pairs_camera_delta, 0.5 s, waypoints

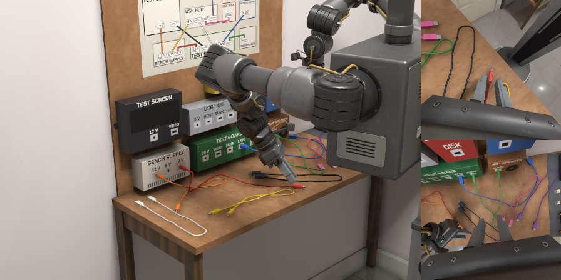R 293 -112 1918, -16 85 51, 69 -27 67, 26. L 247 112 1824, 59 79 18, -18 35 -92, 20. Base. Camera 780, -2 -94 -35

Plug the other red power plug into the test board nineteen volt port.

R: position x=+1 y=+0 z=+0 | L: position x=+16 y=+18 z=+4 rotation rx=+0.1 ry=+0.5 rz=+0.3 | base forward=+0 left=+0 turn_left=+0.0
